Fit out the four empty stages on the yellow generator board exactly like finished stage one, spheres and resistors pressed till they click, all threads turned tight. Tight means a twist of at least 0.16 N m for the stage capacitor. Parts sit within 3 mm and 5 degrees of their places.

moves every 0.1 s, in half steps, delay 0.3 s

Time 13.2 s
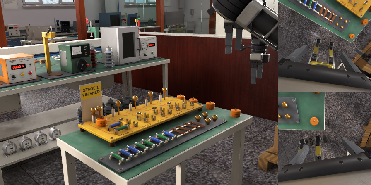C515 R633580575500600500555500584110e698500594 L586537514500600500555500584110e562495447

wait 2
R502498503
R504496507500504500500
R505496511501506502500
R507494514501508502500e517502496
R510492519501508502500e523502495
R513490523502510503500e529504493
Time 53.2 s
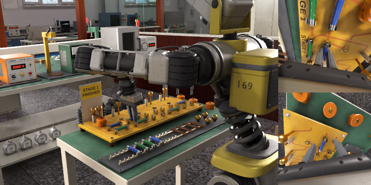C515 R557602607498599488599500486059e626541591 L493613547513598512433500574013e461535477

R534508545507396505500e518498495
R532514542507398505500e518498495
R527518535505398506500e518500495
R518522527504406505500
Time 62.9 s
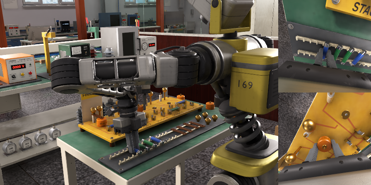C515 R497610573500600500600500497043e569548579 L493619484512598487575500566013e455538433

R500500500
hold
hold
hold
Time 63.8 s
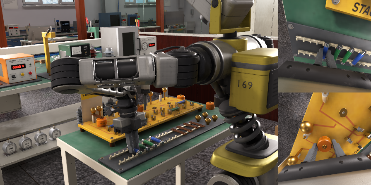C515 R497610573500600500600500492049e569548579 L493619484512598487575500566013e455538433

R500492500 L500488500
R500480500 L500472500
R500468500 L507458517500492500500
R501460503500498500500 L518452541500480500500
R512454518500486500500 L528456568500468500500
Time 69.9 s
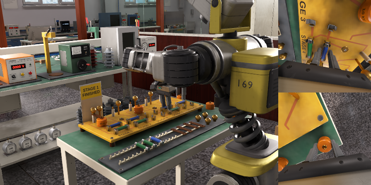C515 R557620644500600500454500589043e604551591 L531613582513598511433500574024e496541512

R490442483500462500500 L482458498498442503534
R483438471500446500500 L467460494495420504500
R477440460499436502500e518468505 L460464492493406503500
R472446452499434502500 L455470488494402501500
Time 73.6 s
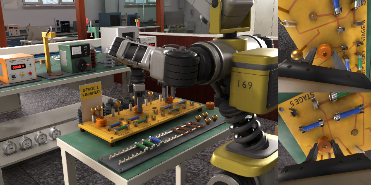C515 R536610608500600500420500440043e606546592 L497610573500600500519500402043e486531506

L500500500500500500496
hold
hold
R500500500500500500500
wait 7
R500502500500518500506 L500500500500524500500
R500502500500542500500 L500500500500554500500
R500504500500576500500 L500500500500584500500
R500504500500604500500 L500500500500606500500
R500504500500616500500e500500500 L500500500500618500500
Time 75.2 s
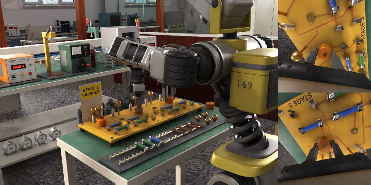C515 R536610608500600500417500444043e606546592 L497610573500600500512500401043e486532506

R500504500500620500500 L500500500500622500500
R498504499500622500500 L500500500500620500500
R498504499500622500500 L500500500500620500500
R498504499500620500500 L500500500500620500500
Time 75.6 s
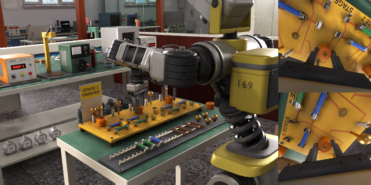C515 R537610608500600500402500520043e606547592 L498610573500600500434500424043e485534505

R498504499500620500500e500500500 L500500500500622500500
R498504499500620500500 L500500500500622500500
R498504499500620500500 L500500500500620500500
R498504499500620500500 L500500500500620500500
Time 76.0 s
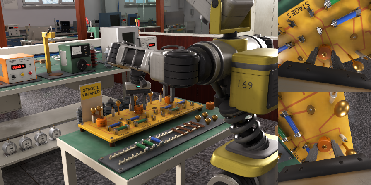C515 R537610608500600500454500589043e606548592 L498610573500600500400500503043e484536505

R498504499500622500500 L500500500500620500500
R499504502500622500500e498504499 L500500500500620500500
R499504502500620500500 L500500500500622500500
R499504502500620500500 L500500500500622500500
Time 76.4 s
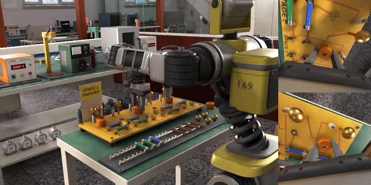C515 R537610608500600500539500592043e606549592 L498610573500600500439500579043e484538504

R499504502500622500500e500502500 L500500500500620500500
R499504502500622500500 L500500500500620500500
R499504502500620500500 L500500500500620500500
R500504500500620500500 L500500500500620500500e501498503
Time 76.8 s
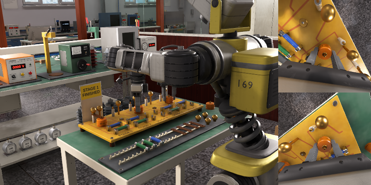C515 R537610608500600500596500528043e606550592 L498610573500600500523500597043e483539504

R500504500500622500500 L500500500500618500500
R500504500500622500500e498504499 L500500500500598500500
R500504500500616500500 L500500500500570500500
R500504500500590500500 L500500500500538500500
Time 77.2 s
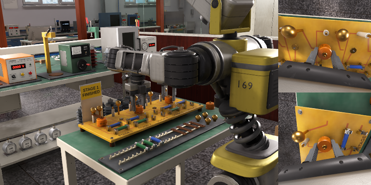C515 R536610608500600500588500453043e607551591 L498610573500600500584500554043e483539504

R500504500498560499500
R500504500500530500500
hold
hold
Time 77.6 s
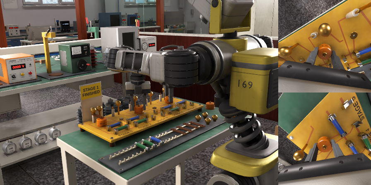C515 R536610608500600500523500403043e607552591 L498610573500600500600500502043e483539504

R500502500500480500510 L500500500500476500510
R500500500500456500508 L500500500500446500508
R500500500500424500500e498488503 L500500500500414500500
R500498500500396500500 L500500500500392500500
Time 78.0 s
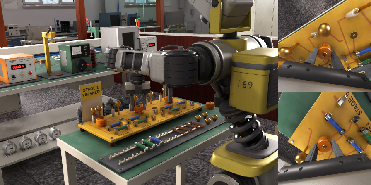C515 R536610608500600500514500401043e607552591 L498610573500600500600500502043e483539504

R502498501500382500500 L500500500500382500500
R500498500500380500500 L500500500500380500500
R499500502500380500500 L500500500500380500500
R499500502500380500500e499488502 L500500500500380500500
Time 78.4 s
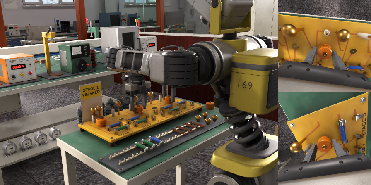C515 R536610608500600500570500428051e606551591 L498610573500600500576500565051e483539504

R500500500500380500500 L500500500500380500500
R500498500500378500500 L500500500500380500500
R501500498500378500500 L500500500500380500500
R500500500500380500500 L500500500500380500500e501490503
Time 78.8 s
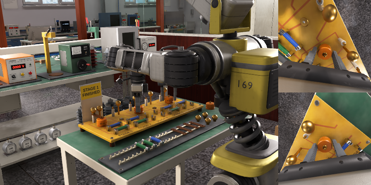C515 R536610608500600500600500497051e606550592 L498610573500600500510500600051e483538504

R500502500500380500500 L500500500500380500500
R500500500500380500500 L500500500500378500500
R500500500500380500500e499494502 L500500500500378500500
R500500500500380500500 L500500500500380500500
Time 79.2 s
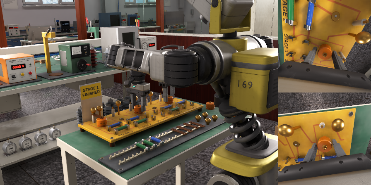C515 R536610608500600500556500583051e606549592 L498610573500600500422500562051e484537504

R500500500500380500500 L500500500500380500500
R500500500500380500500 L500500500500380500500e503488502
R500500500500378500500 L500500500500380500500
R500500500500378500500e499490502 L500500500499380502500
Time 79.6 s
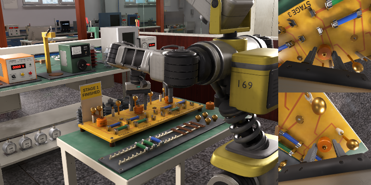C515 R536610608500600500472500596051e606548592 L497610573500600500402500478051e484536504

R500500500500380500500 L500500500500380500500
R500498500500380500500 L500500500500384500500
R500500500500380500500 L500500500500404500500
R500502500500384500500 L500500500500430500500
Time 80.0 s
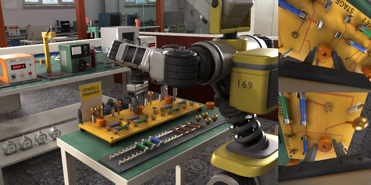C515 R537610608500600500408500538051e606547592 L498610573500600500455500411051e485534505

R500500500500410500500e500494500 L500500500500462500500
R500500500500440500500 L500500500500486500500
R500500500499470502500
R500502500
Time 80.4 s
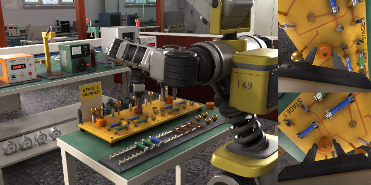C515 R537610608500600500410500456051e606547592 L497610573500600500516500401051e485533505

hold
hold
R500500500500520500489 L500500500500526500489
R500500500500542500500 L500500500500554500500
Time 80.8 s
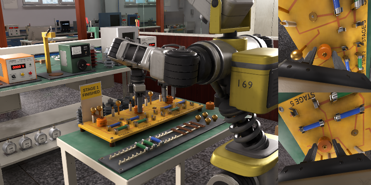C515 R537610608500600500420500440051e606546592 L498610573500600500519500402051e485532505

R500500500501576498500 L498500499500584500500
R500500500501604498500e500498500 L498500499500606500500
R500500500500618500495 L500500500500618500500
R500500500500620500500 L500500500500620500495
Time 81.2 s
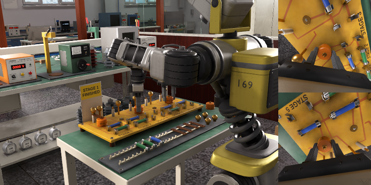C515 R536610608500600500409500458043e606547592 L498610573500600500492500400043e485533505

R500500500500620500500 L500500500500620500500e500502500
R500500500500620500500e500502500 L500500500500622500500
R500500500500620500500 L500500500500622500500
R498500499500622500500 L500500500500620500500
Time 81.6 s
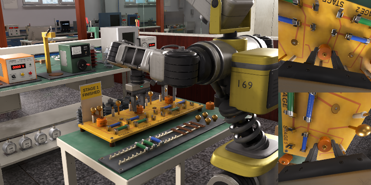C515 R537610608500600500409500541043e606547592 L498610573500600500420500440043e484535505

R498500499500622500500e497498501 L500500500500620500500
R498500499498620499500 L500500500500620500500
R500500500498620499500 L500500500500622500500
R500500500500620500500 L500500500500622500500
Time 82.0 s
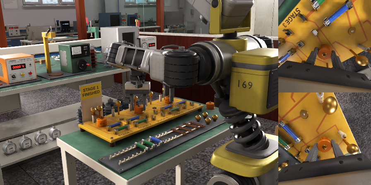C515 R537610608500600500464500593043e607548592 L498610573500600500401500514043e484536505

R500500500500620500500 L500500500500620500500
R499500502500622500500e498504499 L500500500500620500500
R499500502500622500500 L500500500500620500500
R499500502500620500500 L500500500500620500500
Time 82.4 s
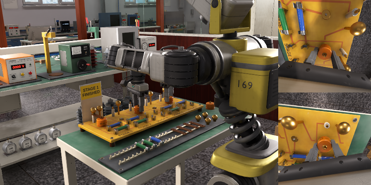C515 R537610608500600500558500581043e607549592 L497610573500600500458500591043e484538504

R500500500500620500500e500502500 L500500500500622500500
R500500500500622500500 L501500498500622500500
R500500500500622500500 L501500498500620500500
R500500500500620500500 L501500498500616500500
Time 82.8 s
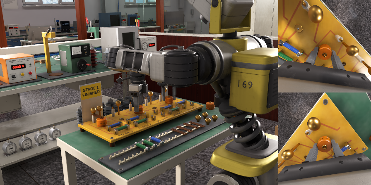C515 R537610608500600500600500506043e606550591 L497610573500600500544500590043e483539504

R500500500500620500500e500502500 L501500498500596500500
R500500500500616500500 L501500498500570500500
R500500500500590500500 L501500498500540500500
R500500500500560500500
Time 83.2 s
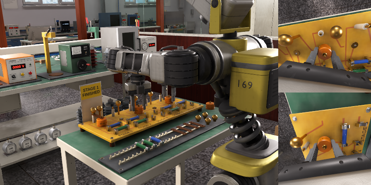C515 R536610608500600500575500434043e606551591 L497610573500600500594500535043e483540504

R500500500500530500500
R500500500500510500500
hold
hold
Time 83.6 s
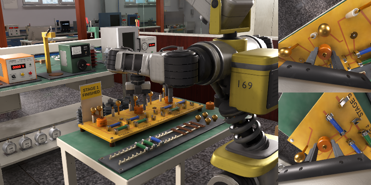C515 R536610608500600500516500401043e606552591 L498610573500600500600500501043e483540504

R500500500500480500510 L501500498500474500510
R500500500500458500508 L501500498500446500508
R500500500500424500500e500494500 L500500500500414500500e499492502
R500500500500396500500 L499500502500392500500
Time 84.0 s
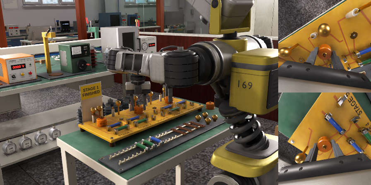C515 R536610608500600500514500401043e606552591 L498610573500600500600500501043e483541504

R500500500500382500500 L500500500500382500500
R500502500500380500500e502492501 L500500500500380500500
R500500500500380500500 L498500499500378500500
R500500500500380500500 L500500500500378500500
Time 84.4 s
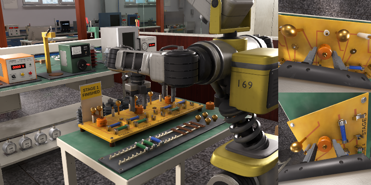C515 R536610608500600500561500421051e606551591 L498610573500600500583500556051e483539504

R500500500500380500500 L500500500500380500500
R500500500500380500500e499492502 L499500502502380501500
R500500500500380500500 L500500500502380501500e499488502
R500498500500378500500 L500500500500380500500
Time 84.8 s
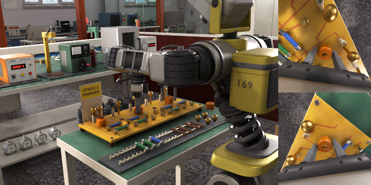C515 R536610608500600500600500508051e606550591 L498610573500600499498501600051e483539504

R502500501500378500500 L500500500500380500500
R500500500500380500500e499490502 L500500500500380500500
R500500500500380500500 L500500500500380500500
R500498500500380500500 L500500500500380500500
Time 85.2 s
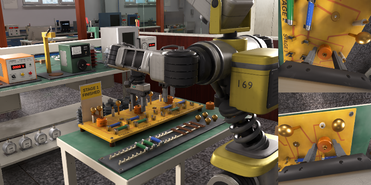C515 R536610608500600500556500583051e606549592 L497610573500600500422500562051e484537504

R500500500500380500500 L502500501500380500500
R500502500500380500500 L500500500500380500500
R500500500500380500500e497494501 L500500500500378500500e506484502
R500500500500380500500 L500500500500378500500
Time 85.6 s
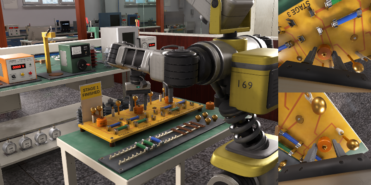C515 R537610608500600500472500596051e606548592 L497610573500600500402500479051e484536505

R500500500502378501500 L500498500500380500500
R500500500500378500500 L501500498500384500500
R500500500500380500500e497494501 L500500500500404500500
R500500500500386500500 L500500500500430500500
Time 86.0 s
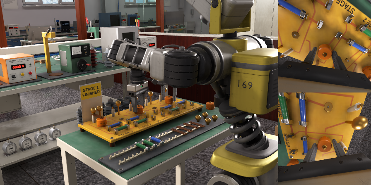C515 R537610608500600500408500539051e606547592 L498610573500600500455500411051e485534505

R500500500500410500500 L500500500500462500500
R500500500500440500500
R500500500500470500500 L500500500500498500500
hold
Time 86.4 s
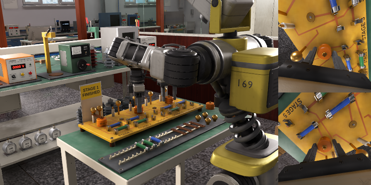C515 R537610608500600500410500456051e606547592 L497610573500600500517500401051e486532505

hold
R500500500500520500488 L500500500500526500489
R500500500500542500500e502494501 L500500500500554500500
R500500500500576500500 L500500500500584500500
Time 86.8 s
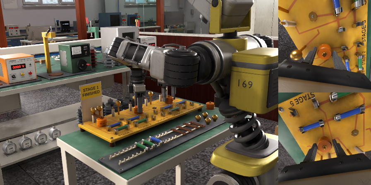C515 R537610608500600500420500440051e606547592 L498610573500600500519500402051e486532505

R500500500500604500500 L500500500500608500500
R500500500502618501495 L500500500500618500495
R500500500500620500500 L500500500500620500500
R500500500500620500500e500498500 L500500500500620500500
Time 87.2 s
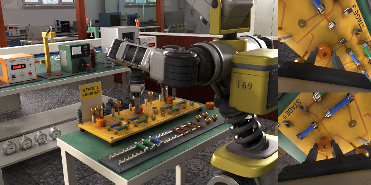C515 R537610608500600500403500477043e606546592 L498610573500600500473500404044e485533505

R500500500500620500500 L500500500500622500500
R500500500500622500500 L500500500500622500500
R500500500500622500500 L500500500500620500500
R500500500500620500500e500502500 L500500500500620500500
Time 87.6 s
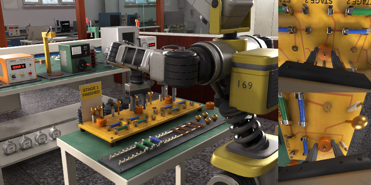C515 R537611608500600500420500560043e606547592 L498610573500600500409500460044e484535505

R500500500500620500500 L500500500500620500500
R500500500500620500500 L500500500500620500500
R500500500500620500500 L500500500500622500500
R500500500500622500500e500500500 L500500500500622500500
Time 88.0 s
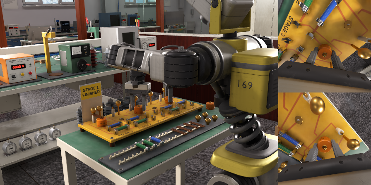C515 R537611608500600500485500599043e606548592 L498610573500600500406500535044e484537505

R500500500500622500500 L500500500500620500500
R500500500498620499500 L500500500500620500500
R500500500498620499500 L500500500500620500500
R500500500500620500500e500502500 L500500500500622500500
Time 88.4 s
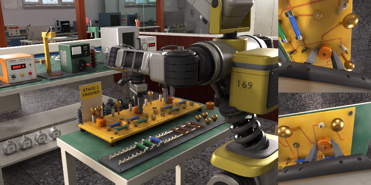C515 R537611608500600500575500566043e607549592 L498610573500600500479500598044e484539504

R500500500500620500500 L500500500500622500500
R500500500500622500500 L500500500500620500500
R500500500500622500500 L500500500500616500500
R500500500500620500500e498502499 L500500500500596500500e497496501
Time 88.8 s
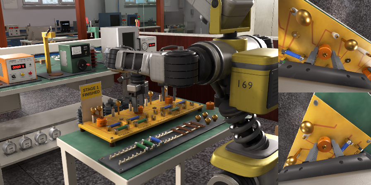C515 R537611608500600500599500484043e606550592 L498610573500600500563500578044e483540504

R500500500500616500500 L500500500500570500500
R500500500500590500500 L500500500500538500500
R500500500500560500500 L500500500500514500500
R500500500500530500500
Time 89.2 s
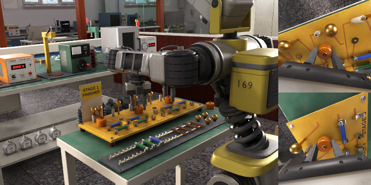C515 R537611608500600500550500414043e607551591 L498610573500600500599500513044e483540504

hold
hold
R500500500500482500510 L500500500500474500510
R500500500500458500508 L500500500500446500508
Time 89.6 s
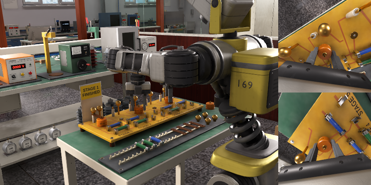C515 R537611608500600500514500401043e607552591 L498610573500600500600500502044e483540504

R500500500500424500500e499492502 L500500500500416500500
R500500500500396500500 L500500500500394500500
R500500500500382500500 L500500500500382500500
R500500500500380500500e499494502 L500500500501380498500
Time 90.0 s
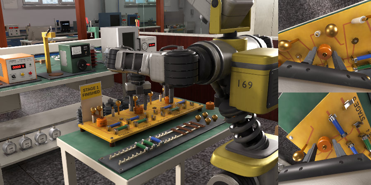C515 R536611608500600500528500404051e607552591 L498611573500600500598500520052e483540504

R500500500500380500500 L500500500501380498500
R500500500500380500500 L500500500500378500500
R500500500500378500500e499490502 L500500500500378500500
R500500500500378500500 L500500500500380500500
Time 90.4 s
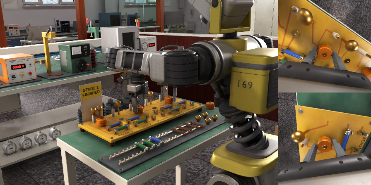C515 R536611608500600500594500465051e606551591 L498611573500600500542500591052e483539504

R500498500500380500500 L500500500500380500500e502488501
R500500500500380500500 L500500500500380500500
R500500500500380500500 L500500500500380500500
R500500500500380500500e499490502 L500500500500380500500
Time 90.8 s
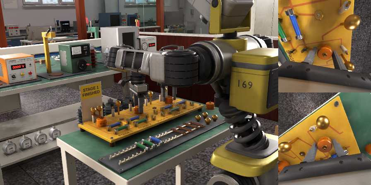C515 R536611608500600500591500541051e606549592 L497611573500600500466500594052e483539504

R500500500500380500500 L500500500500380500500
R499498502500380500500 L500500500500380500500
R500500500500380500500 L500500500500380500500
R500502500500378500500 L500500500500380500500
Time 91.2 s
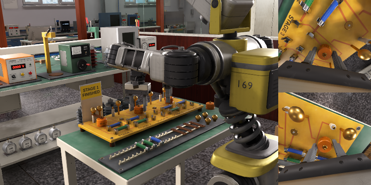C515 R537611608500600500526500596051e606548592 L497611573500600500406500533052e484537504

R500500500500378500500e500494500 L500500500500378500500
R500500500500380500500 L502500501500378500500
R500500500502380501500 L500498500500380500500
R500502500500380500500e500496500 L500500500500384500500
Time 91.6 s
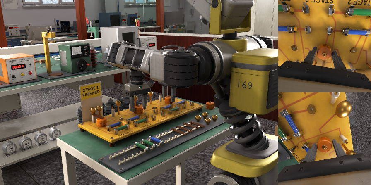C515 R537611608500600500433500574051e606548592 L497611573500600500421500439052e484536505

R500500500500380500500 L500500500500404500500
R500498500500384500500 L500500500500430500500
R500500500500410500500 L500500500500462500500
R500500500500440500500
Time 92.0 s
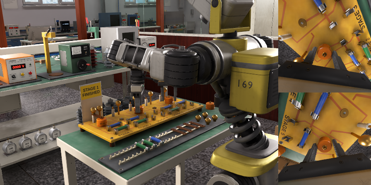C515 R537611608500600500400500506051e606547592 L497611573500600500486500401052e485534505

R500500500500470500500e502490501
L500500500500500500500e503494502
hold
hold
